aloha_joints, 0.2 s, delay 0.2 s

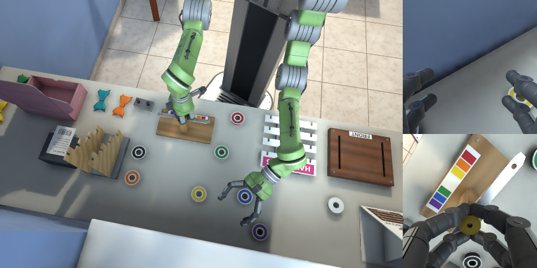R joints -24 -10 87 31 53 -139 14, 488 -13 139, 0 0 -100, 45 89 0, 0, tips 19 -6 146, 18 6 146, -18 6 146, -18 -7 146. L joints 25 -9 47 67 60 -69 62, 663 315 132, 84 -23 -50, -26 -97 0, 87, tips 18 52 147, 18 -52 147, -18 -51 147, -18 51 147. Torso joints 689. Base. Camera 794 267 1013, -30 -20 -93, -56 83 1
[0.437, -0.155, 0.814, 1.163, 1.043, -1.205, 1.082, 0.69, 0.018, 0.052, 0.147, 0.018, -0.052, 0.147, -0.018, -0.051, 0.147, -0.018, 0.051, 0.147, -0.425, -0.166, 1.521, 0.539, 0.923, -2.421, 0.248, 0.00, 0.019, -0.006, 0.146, 0.018, 0.006, 0.146, -0.018, 0.006, 0.146, -0.018, -0.007, 0.146, 0.689, 0.000, 0.000, 0.000]

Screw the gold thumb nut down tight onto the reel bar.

[0.437, -0.155, 0.814, 1.163, 1.042, -1.206, 1.083, 0.69, 0.018, 0.051, 0.146, 0.018, -0.052, 0.147, -0.018, -0.052, 0.147, -0.018, 0.052, 0.147, -0.426, -0.166, 1.530, 0.530, 0.921, -2.418, 1.133, 0.00, 0.019, 0.003, 0.142, 0.018, -0.006, 0.140, -0.018, -0.005, 0.141, -0.018, 0.003, 0.141, 0.689, 0.000, 0.000, 0.000]
